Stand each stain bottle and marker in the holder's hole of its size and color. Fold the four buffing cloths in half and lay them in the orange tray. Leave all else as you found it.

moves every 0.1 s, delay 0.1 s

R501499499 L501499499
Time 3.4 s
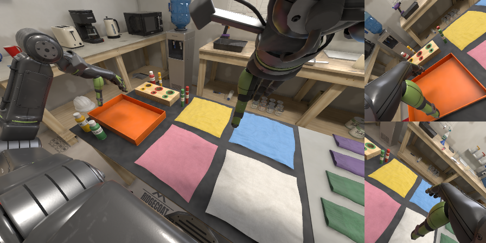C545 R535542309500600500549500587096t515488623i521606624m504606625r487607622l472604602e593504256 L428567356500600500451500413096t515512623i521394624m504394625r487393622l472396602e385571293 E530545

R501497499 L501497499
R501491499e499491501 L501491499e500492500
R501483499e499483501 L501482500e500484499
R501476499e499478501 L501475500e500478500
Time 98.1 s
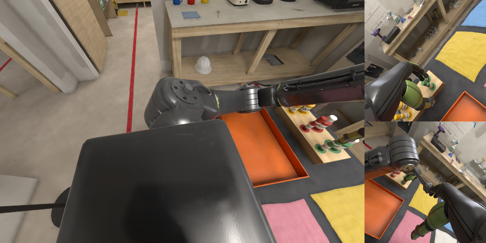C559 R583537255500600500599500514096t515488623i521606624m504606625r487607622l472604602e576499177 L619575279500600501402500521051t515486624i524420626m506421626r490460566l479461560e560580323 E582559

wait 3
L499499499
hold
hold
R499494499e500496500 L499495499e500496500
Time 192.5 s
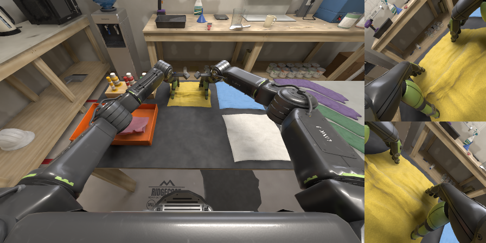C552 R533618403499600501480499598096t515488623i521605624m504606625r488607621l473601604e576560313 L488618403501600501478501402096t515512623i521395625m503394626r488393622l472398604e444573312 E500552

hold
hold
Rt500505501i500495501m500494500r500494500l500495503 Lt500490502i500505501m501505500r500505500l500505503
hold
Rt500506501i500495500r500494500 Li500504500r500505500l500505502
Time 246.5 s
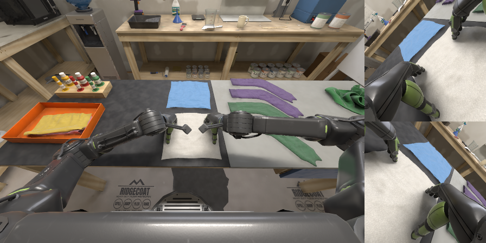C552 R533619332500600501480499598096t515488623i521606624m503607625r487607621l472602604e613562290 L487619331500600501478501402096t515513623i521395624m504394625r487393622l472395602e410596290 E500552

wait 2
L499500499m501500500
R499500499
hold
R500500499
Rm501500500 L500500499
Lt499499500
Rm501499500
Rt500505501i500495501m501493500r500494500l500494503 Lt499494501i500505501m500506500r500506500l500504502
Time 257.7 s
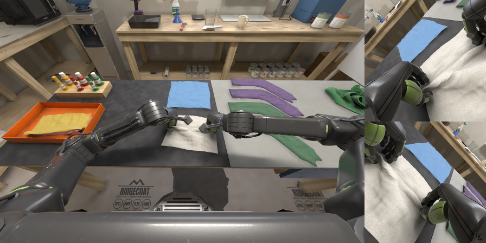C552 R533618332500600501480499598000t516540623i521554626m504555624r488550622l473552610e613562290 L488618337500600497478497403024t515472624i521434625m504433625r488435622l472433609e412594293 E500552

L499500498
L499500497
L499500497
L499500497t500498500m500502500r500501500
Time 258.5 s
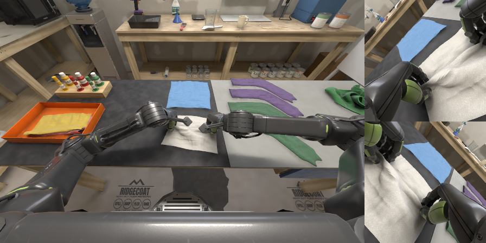C552 R533618332500600501480499598000t516540623i521554626m504555624r488550622l473552610e613562290 L488618335501600497478497403011t516463623i521436625m504437624r488440622l472438609e412594292 E500552

L499500496i500504499r500502500l501502500
Lt500498499i500504499m500502500
L499499497
Lr500501500l500501500
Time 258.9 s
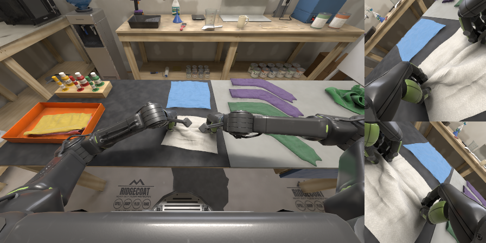C552 R533618332500600501480499598000t516540623i521554626m504555624r488550622l473552610e613562290 L487618334500600496478496403005t516460622i521442624m504439625r488442622l473440609e411595292 E500552

hold
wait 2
R499499499501500500500
R499498498t501511496i499491496m500499499r500502500l499502500 L499499499501500500500t500495499i500503500m500502500
R500497496502500500500t500501499i500499498m500503500r500508500l499507500 Lt501489497i500506499m500503499
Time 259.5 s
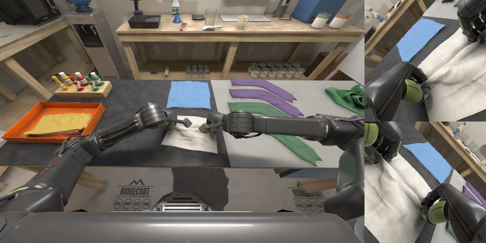C552 R533618332500600502480498598000t516540623i521554626m504555624r488550622l473552610e613562290 L487618334500600496478496403004t516460622i521442624m504440624r488443622l473441609e411595292 E500552

R500496496504500500500t499492502i500507500m500507501l499511500 L499498499502500500500t501489496i500506498m500504499r500501500l500501500
R500498495504500500500t499490502i500508500m500507501r500508499l500508500 Lt501490497i500507498m500504499r500502500l500502500
R500499495503500500500t499490502r500507500l500507500 L500498499502500500500t501490496r500503500l500503500
R501499496502500500500t500495500l501504500
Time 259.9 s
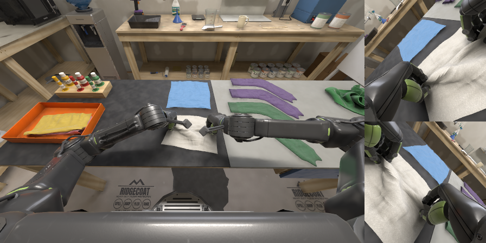C552 R533617331500600506480494598010t515535624i521559625m504561625r488558621l472561610e613563289 L487618334500600498478498403000t516456621i521443624m504443624r488444622l472442609e411595292 E500552

Rt500499500 Lt501490496i499509497m500503499r500502500l500502500
R500499498501500500500
hold
Lt501489496i499510497r500501500l500501500
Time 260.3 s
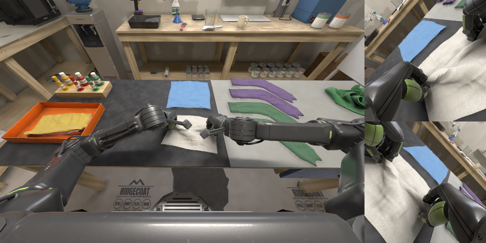C552 R533617330500600508480492598017t515531624i521563625m504563625r487563622l473565609e614563288 L487618334500600500478500403000t516455621i521442625m504445624r488447622l472445609e411595292 E500552

hold
Lm501503499
Lt501488495i499511496r500501500l500501500
R499500499 Lm500504499
R499501499 Lr500501500
R499502499
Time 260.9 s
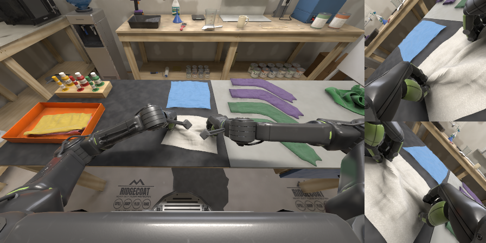C552 R533617330500600508480492598017t515531624i521563625m504563625r487563622l473565609e614563288 L487618334500600500478500403000t516455622i521443625m504445624r488448622l472446609e411595292 E500552

R499502499
R500501499 Ll500501500
R500501499
R500502500t501500500
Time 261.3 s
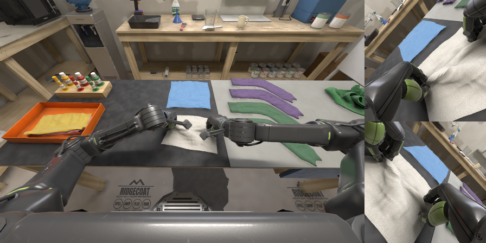C552 R533618330499600508480492598017t515531624i521563625m504563625r487563622l473565609e614564289 L487618334500600500478500403000t516455622i521443625m504446624r488448622l472447609e411595292 E500552

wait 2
Rt500505500i500495500m500495500r500495500l500494500
hold
R499501500i500494500m500495500r500495500l500494500
R499502501499500500500t500506500i500494500m500495500r500495500l500494500
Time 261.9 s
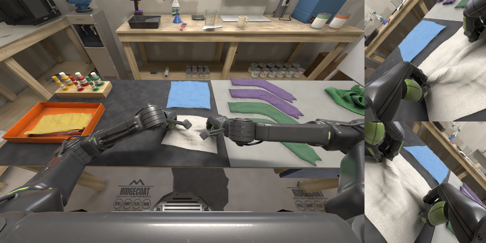C552 R533618330499600508480492598012t514532625i521559626m504559625r487558622l473560610e614564289 L487618334500600500478500403000t516455622i521443625m504446624r488448622l472447609e411595292 E500552

R500501502t501507500i500494500m500495500r500495500l500494500
R500501503t501503499i500494500m500495500r500495500l500494500
R500501503499501499500i500494499m500495500r500495500l500494500
R499501503i500493499m500495500r500495500l500495500
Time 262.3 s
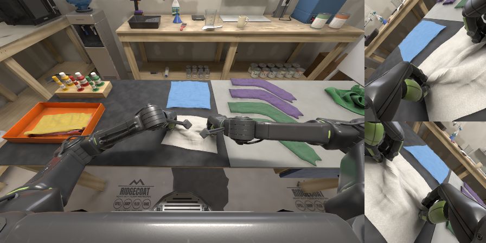C552 R533618330499600507480493598007t514532626i521553626m504554626r487553622l472554610e614563289 L487618334500600500478500403000t516455622i521443625m504446624r488448622l472447609e411595292 E500552

R499500503500500500500m500494499r500495500
R500500502500500500500t501508498i500498499m500499499
R500500501t502516496i499495498m500498498
R500499501500500500500t502523493i499492497m500497498
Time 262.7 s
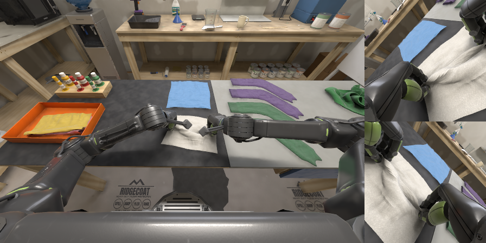C552 R533618331500600505481495598001t514532625i521547624m504548625r487548622l472549610e613563290 L487618334500600499478500403000t516455622i521443625m504446624r488448622l472447609e411595292 E500552

Rt503524492i499491496
Rt503523492m501495498
Rt503523492
hold
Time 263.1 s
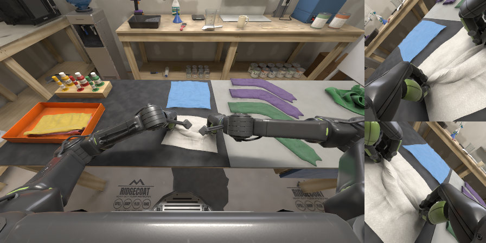C552 R533618331500600505481495598000t515536624i523549625m504550625r487547622l472549610e613563290 L487618334500600499478500403000t516455622i521443625m504446624r488448622l472447609e411595292 E500552

Rm500494497
Ri496487494
L500498500
R499497499 L500496500
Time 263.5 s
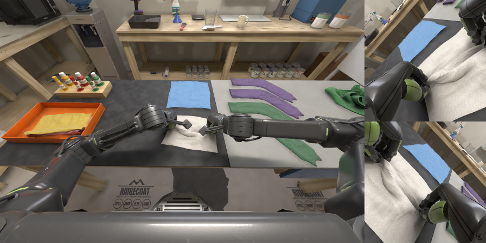C552 R533618331500600505481495598000t514538624i522550626m504549625r487547622l472549610e613563290 L487618334500600500478500403000t516455622i521443625m504446624r488448622l472447609e411595292 E500552

R499493499 L499494499
R500490500499499500500 L499491498501500500500
R500487500 L499487499
R500484500 L499484499
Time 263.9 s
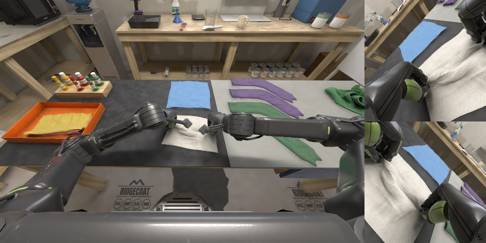C552 R533616331500600504480496598000t513538624i517551625m504548625r487547622l472549610e613562290 L487616334500600500478500403000t516455622i521442625m504446624r488448622l472447609e411594292 E500552

R500482500499499500500t504520492e499487502 L499483499501500500500
R500482500 L500482499
R500482500499499500500 L500482499
R499481500 L499482499
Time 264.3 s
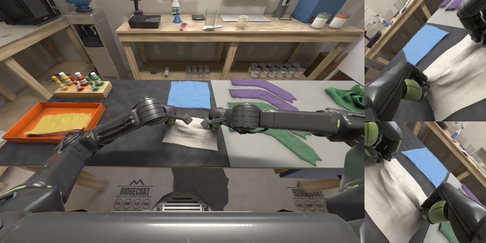C552 R533609332499600503479497598000t513538624i517551626m504548625r487547622l472549610e614557290 L487609334500600501478501403000t516455622i521442625m504446624r488448622l472447609e412592295 E500552

R499481501499499499500 L499482499
R499482501 L499482498
R500481500500499500500 L499481499
R500482500500498500500 L499482499e501487508
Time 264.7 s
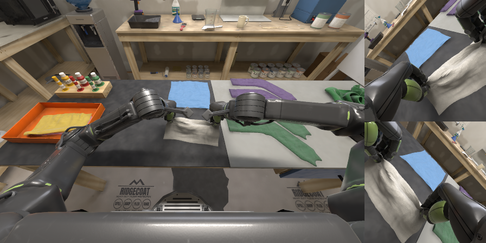C552 R533601332500600501478499598000t513538624i517551626m504548625r487547622l472549610e614552291 L487601333500600501478501403000t516455622i521442625m504446624r488448622l472447609e414588299 E500552

R500482500 L500482499e497481510
R500482500500499500500 L499482499e495477510
R499481500500499500500 L499482499e494477509
R500481501500499500500 L499481499e494474509
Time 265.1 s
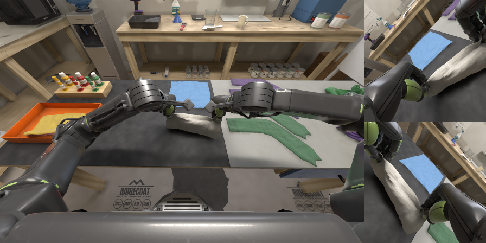C552 R533594333500600501476499597000t513538624i517551626m504548625r487547622l472549610e614549290 L487594333500600501477501403000t516455622i521442625m504446624r488448622l472447609e413581302 E500552

R500483501500499500500 L499483499e495477507
R500486500500499500500 L499486499e496482505
R499488500500499500500 L499489499e496487503
R499492499 L499492499e496490502
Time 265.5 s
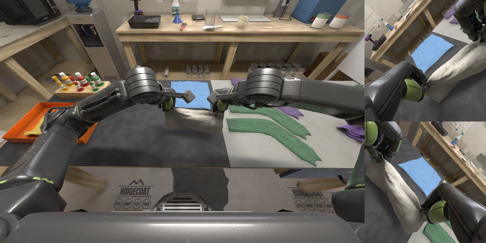C552 R533587333499600501475499597000t513538624i517551626m504548625r487547622l472549610e614546290 L487587333500600501477501403000t516455622i521442625m504446624r488448622l472447609e412571305 E500552

R500494499 L499494499e496492501
Le499495501
hold
hold
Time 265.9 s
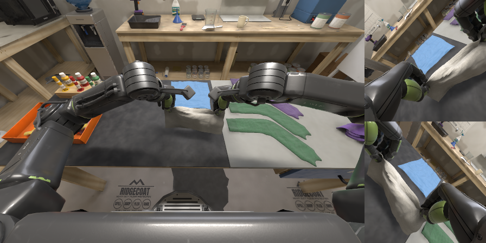C552 R533585333499600501474499597000t513538624i517551626m504548625r487547622l472549610e614545290 L487585333500600501477501403000t516455622i521442625m504446624r488448622l472447609e411568306 E500552

hold
R499499499
hold
hold
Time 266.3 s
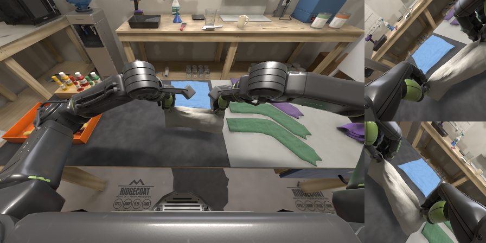C552 R533585333499600501474499597000t513538624i517551626m504548625r487547622l472549610e614545290 L487585333500600501477501403000t516455622i521442625m504446624r488448622l472447609e411568306 E500552

hold
hold
hold
R496498499 L496498499e494498498
R493497500t503518494i503487495m501496498 L492497499t501490496i499510496e490492497
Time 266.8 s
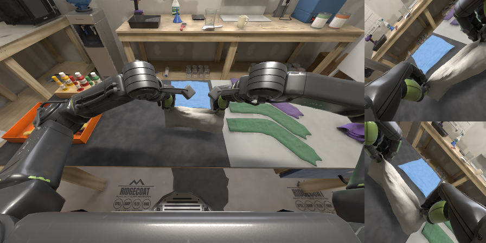C552 R533585333499600501474499597000t513538624i517551626m504548625r487547622l472549610e614545290 L487585333500600501477501403000t516455622i521442625m504446624r488448622l472447609e411568306 E500552

R487496500500499500500t503516495i503488496 L486496500t501492497i499509497m501502499e483488494
R482495500t503514495m501497499 L481495500500499500500t501494498i500508498e481491492
R476493500t501513496i499489496m500497499 L475493500m500501499e478494488
R472493500500499499500t501512496i499490496 L471493500500499499500t500495499i500507498m500501500r500501500e475496484
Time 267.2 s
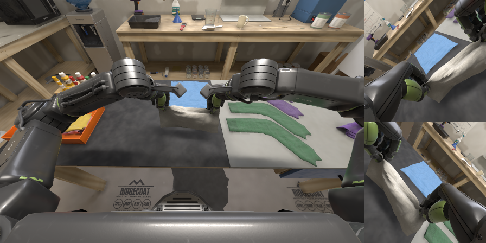C552 R527583334499600501473499596000t515538625i521550626m505548625r487547622l472549610e610544294 L480583334500600501478501402000t516456622i521443626m504446624r488448622l472447609e405564303 E500552

R470492500 L469492500
R470492500500499500500 L469493500500499500500
R470492501m500497499 L469492500i499507497m500502499r500501500l500501500
R471492501501499500500 L470492500500499500500
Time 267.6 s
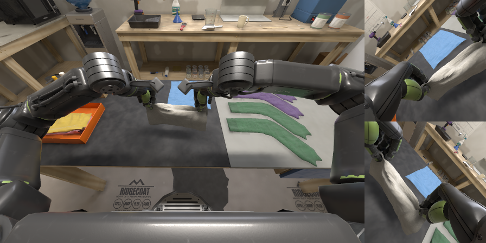C552 R512580334500600501472499596000t516537625i522549625m504547625r487547622l472549610e596541305 L466580334501600501480501402000t516456623i522443626m504446625r488449622l472447609e391562293 E500552

R476493500501499500500 L474493500500499500500
R482494500500499500500 L480495500
R487496500 L486496500i499507498
R492497500i498492497 L491497500
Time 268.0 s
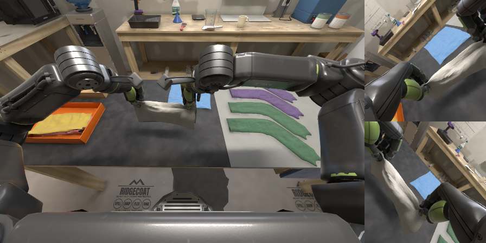C552 R504578335500600501471499596000t516537625i522549625m504547625r487547622l472549610e589539309 L457578334501600501480501402000t516456623i521443626m504446625r488450622l472448609e386561288 E500552

hold
R501499499 L499498499
hold
Rt501512496
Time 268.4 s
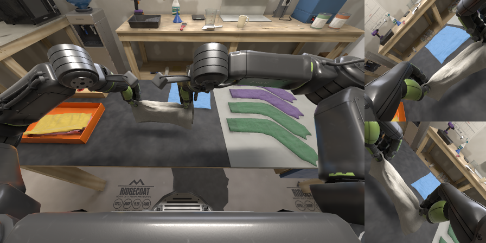C552 R502577335500600501471499596000t515537625i521550625m504547625r487547622l472549610e586538310 L455578334501600501480501402000t516456623i521443626m504446625r488450622l472448609e384561286 E500552

hold
hold
hold
hold
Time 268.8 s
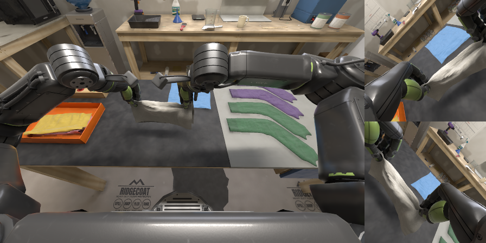C552 R502577335500600501471499596000t515537625i521550625m504547625r487547622l472549610e586538310 L455578334501600501480501402000t516456623i521443626m504446625r488450622l472448609e384561286 E500552

hold
hold
hold
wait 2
B500504500
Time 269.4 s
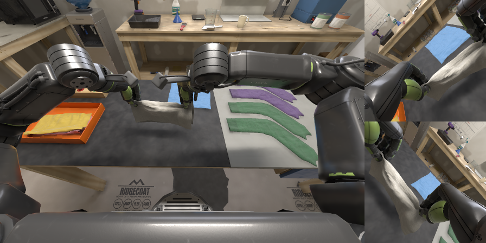C552 R502577335500600501471499596000t515537625i521550625m504547625r487547622l472549610e586538310 L455578334501600501480501402000t516456623i521443626m504446625r488450622l472448609e384561286 E500552

B500511500
B500518500
B499525500
B499532499
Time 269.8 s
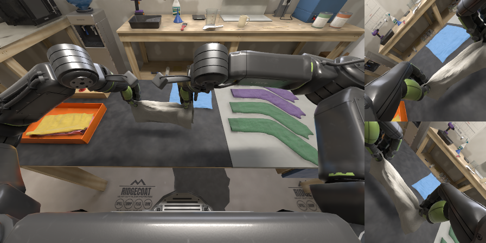C552 R502577335499600501471499596000t515537625i521550625m504547625r487547622l472549610e585538310 L455578334500600501480501402000t516456623i521443626m504446625r488450622l472448609e383561286 E500552

B499538499
B500543500
B499549500
B499554499
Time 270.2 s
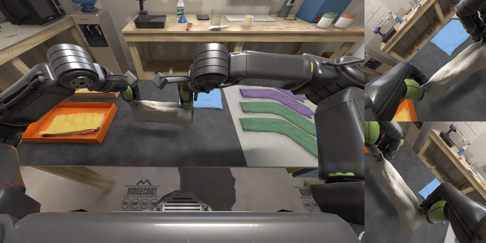C552 R502577335500600501471499596000t515537625i521550625m504547625r487547622l472549610e585538310 L455578334501600501480501402000t516456623i521443626m504446625r488450622l472448609e383561286 E500552

B499557499
B499559499
B499562499
B499564499
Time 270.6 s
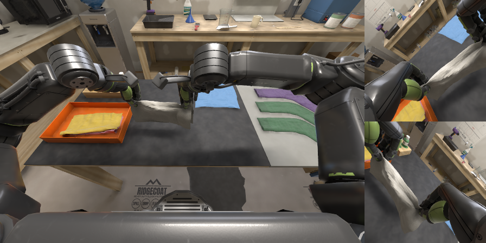C552 R502577335500600501471499596000t515537625i521550625m504547625r487547622l472549610e586538310 L455578334501600501480501402000t516456623i521443626m504446625r488450622l472448609e384561286 E500552

B499566499
B499566499
B499565499
B499564500
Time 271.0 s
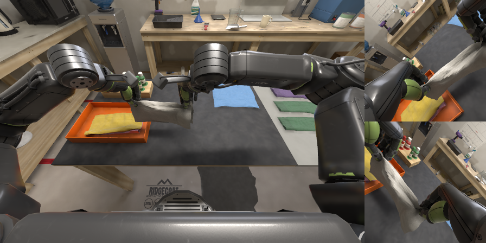C552 R502577335500600501471499596000t515537625i521550625m504547625r487547622l472549610e586538310 L455578334501600501480501402000t516456623i521443626m504446625r488450622l472448609e384561286 E500552

B499561500
B499557499
B499553499
B499549499
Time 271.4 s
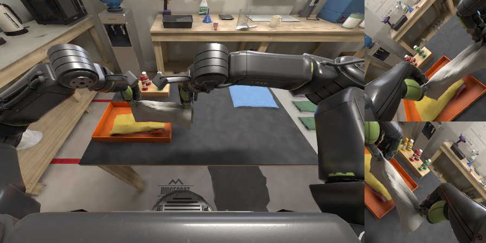C552 R502577335500600501471499596000t515537625i521550625m504547625r487547622l472549610e587538310 L456578334501600501480501402000t516456623i521443626m504446625r488450622l472448609e385561286 E500552

B499545500
B500539500
B500533500
B499527499
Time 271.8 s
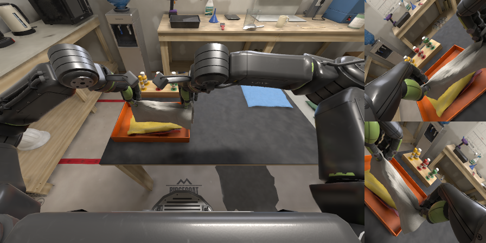C552 R502577335500600501471499596000t515537625i521550625m504547625r487547622l472549610e587538310 L456578334501600501480501402000t516456623i521443626m504446625r488450622l472448609e385561286 E500552

B499520499
B500513500
hold
L502499500
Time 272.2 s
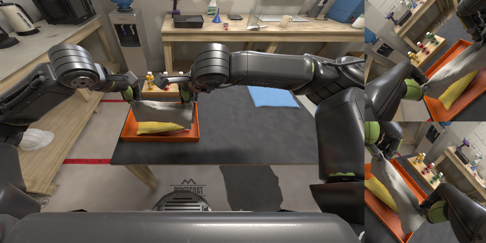C552 R503577335500600501471499596000t515537625i521550625m504547625r487547622l472549610e587538310 L456578334501600501480501402000t516456623i521443626m504446625r488450622l472448609e385561286 E500552

hold
hold
hold
hold
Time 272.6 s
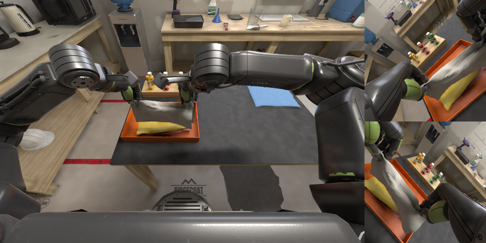C552 R502577335500600501471499596000t515537625i521550625m504547625r487547622l472549610e586538310 L456578334500600501480501402000t516456623i521443626m504446625r488450622l472448609e384561286 E500552

hold
hold
hold
R501499499
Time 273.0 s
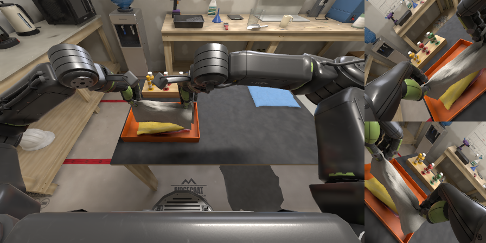C552 R502577335500600501471499596000t515537625i521550625m504547625r487547622l472549610e586538310 L456578334501600501480501402000t516456623i521443626m504446625r488450622l472448609e384561286 E500552

hold
hold
L501499499
hold
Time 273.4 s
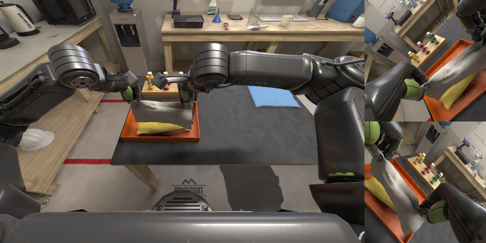C552 R502577335500600501471499596000t515537625i521550625m504547625r487547622l472549610e586538310 L455578334501600501480501402000t516456623i521443626m504446625r488450622l472448609e384561286 E500552

hold
hold
hold
hold
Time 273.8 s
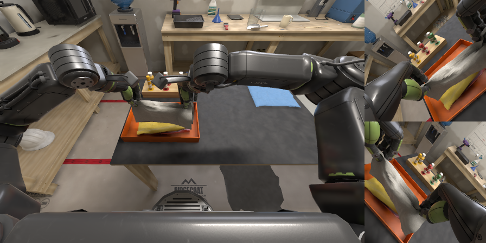C552 R502577335500600501471499596000t515537625i521550625m504547625r487547622l472549610e586538310 L456578334501600501480501402000t516456623i521443626m504446625r488450622l472448609e384561286 E500552

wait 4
R501500498 L500500498
R500502497 L499502498
R498505497 L498504497
R497507496 L497507496
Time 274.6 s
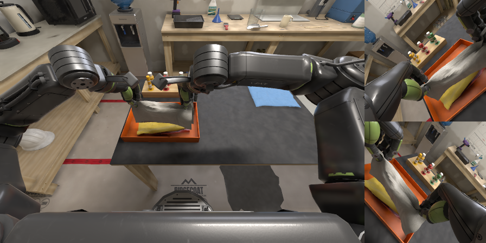C552 R502578335500600501471499596000t515537625i521550625m504547625r487547622l472549610e586539310 L455579334501600501480501402000t516456623i521443626m504446625r488450622l472448609e384561285 E500552

R496509494500501500500 L496509496
R496511494 L495511496
R496512495 L495513497
R496512497499500500500 L496513499499500500500
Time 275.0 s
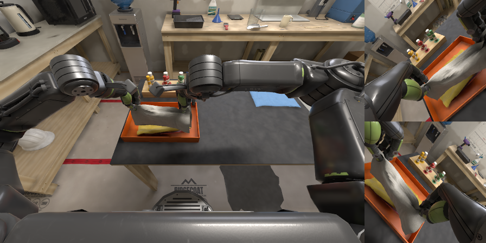C552 R500582333500600501472499596000t515537625i521550625m504547625r487547622l472549610e584540311 L454583333501600501480501402000t516456623i521443626m504446625r488450622l472448609e382562282 E500552

R498512501 L497512502
R499512506498501500500 L499511506498499500500
R501510509498500501500 L500510509498499500500
R501509511498500501500 L501509511498500500500
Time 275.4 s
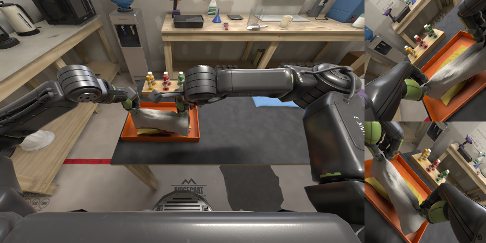C552 R498588334500600499472501596000t515537625i521550625m504547625r487547622l472549610e582544312 L452589334501600499481499402000t516456623i521443626m504446625r488450622l472448609e381565280 E500552

R502508511498500500500 L501508511497500501500
R501508511497500500500 L501508511497500501500
R501508511497500500500 L501508511498500500500
R501509511497500500500 L501508511498500500500
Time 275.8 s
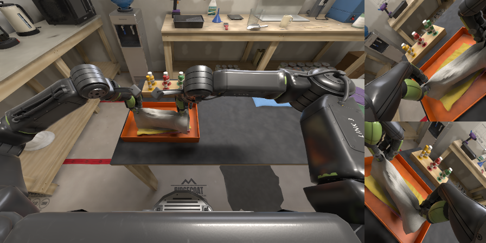C552 R498592339500600495472504596000t515537625i521550625m504547625r487547622l472549610e582546312 L452593339500600495481495402000t516456623i521443626m504446625r488450622l472448609e383567282 E500552

R501509511498500500500 L501508511497500500500
R501509510498500500500 L501509510497500500500
R501509510497500501500 L501509510498500500500
R501509510497500501500 L501509509498500500500
